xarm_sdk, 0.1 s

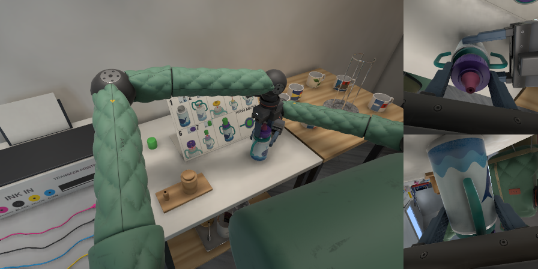R 684 -142 91, -78 60 -17, -61 -80 0, 71. L 680 -139 149, 0 0 -100, 50 -87 0, 58. Base. Camera 21 143 744, 74 -4 -67, -9 -100 -3
right.set_servo_cartesian([683.6, -142.0, 90.8, 180.0, 80.1, -37.3])
right.set_gripper_position(552)
left.set_servo_cartesian([680.0, -139.2, 149.0, -179.9, 0.0, 30.0])
left.set_gripper_position(445)
base.move(0.0, 0.0, 0.0)

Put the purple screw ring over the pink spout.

right.set_servo_cartesian([683.5, -142.0, 91.3, 180.0, 80.1, -37.3])
right.set_gripper_position(505)
left.set_servo_cartesian([679.7, -139.4, 143.5, -179.9, 0.0, 30.0])
left.set_gripper_position(370)
base.move(0.0, 0.3, 0.0)
